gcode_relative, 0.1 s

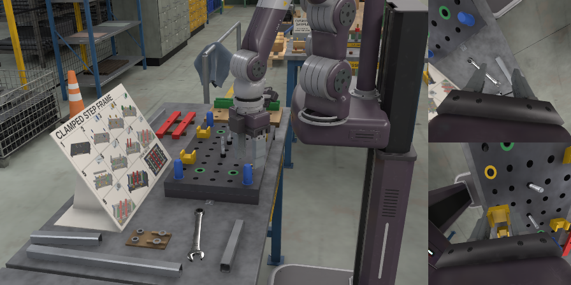R 262 63 123, 0 -1 -100, 100 0 0, 41. L 229 378 172, 0 -1 -100, -75 66 0, 55. Base. Camera 87 1341 643, 21 -89 -40, -98 -21 -3

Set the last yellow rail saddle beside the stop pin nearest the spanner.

T1 G91 G1 X-2.5 Y22.3 Z-1.7 A0.0 B0.0 C0.0 S31.5
